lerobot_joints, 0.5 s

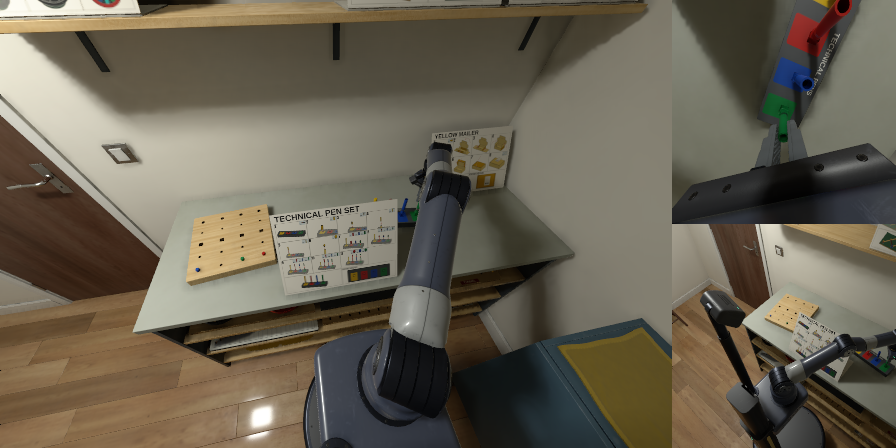R joints 29 76 24 0 80 -152, 646 -332 941, 0 -1 -100, 84 53 0, 13. Torso joints 576. Base. Head -9 49. Camera 18 140 1598, 64 -11 -76, -16 -99 0
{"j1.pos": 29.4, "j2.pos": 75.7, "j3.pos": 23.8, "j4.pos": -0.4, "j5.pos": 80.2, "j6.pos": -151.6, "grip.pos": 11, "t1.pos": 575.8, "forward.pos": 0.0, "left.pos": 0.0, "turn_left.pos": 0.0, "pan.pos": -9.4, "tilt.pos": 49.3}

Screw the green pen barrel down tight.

{"j1.pos": 29.5, "j2.pos": 75.6, "j3.pos": 24.1, "j4.pos": -0.2, "j5.pos": 79.9, "j6.pos": -90.3, "grip.pos": 0, "t1.pos": 575.6, "forward.pos": 0.0, "left.pos": -0.1, "turn_left.pos": 0.0, "pan.pos": -9.4, "tilt.pos": 49.3}
